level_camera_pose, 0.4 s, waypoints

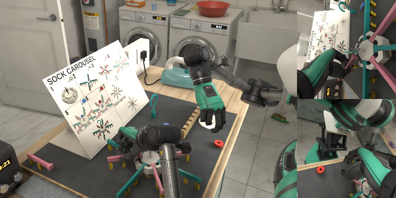R 202 514 689, 1 100 -1, 35 -1 -94, 25, tips 15 27 124, 23 67 125, 7 67 125, -10 41 66, -21 39 59. L -79 571 607, -56 83 -4, 19 8 -98, 2, tips 15 -37 124, 24 -54 125, 7 -54 125, -10 -43 56, -22 -42 51. Base. Camera 648, 0 52 86, 100 0 0
R551628422501600499535499406025t500500500i500500500m500500500r500500500l500500500 L480643402444583496519508402002t500500500i500500500m500500500r500500500l500500500 B500500500

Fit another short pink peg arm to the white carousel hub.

Ri500499500m501500500r500500499l500500499 L480645401445583495523509403000t502478491i497510496m499511494l501500500
